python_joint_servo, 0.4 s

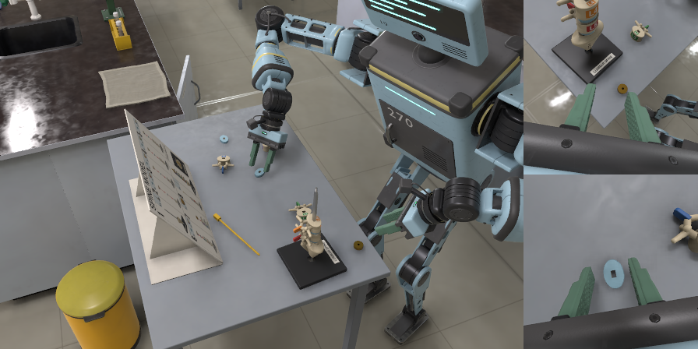R joints 129 71 -123 131 -125 52 54, 459 -283 37, 47 16 -87, 33 -94 0, 43. L joints 122 72 -92 125 -72 53 -22, 448 199 179, 23 -63 -74, -94 -34 -1, 38. Torso joints 419. Base. Camera 1137 655 1057, -44 -60 -67, -80 61 -2
right.servo_j([2.244, 1.232, -2.140, 2.292, -2.186, 0.904, 0.941])
right.gripper.move(0.043)
left.servo_j([2.131, 1.250, -1.600, 2.178, -1.249, 0.917, -0.376])
left.gripper.move(0.038)
torso.move(0.419)
base.move(0.000, 0.000, 0.000)

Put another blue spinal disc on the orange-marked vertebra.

right.servo_j([2.200, 1.222, -2.144, 2.275, -2.236, 0.880, 0.964])
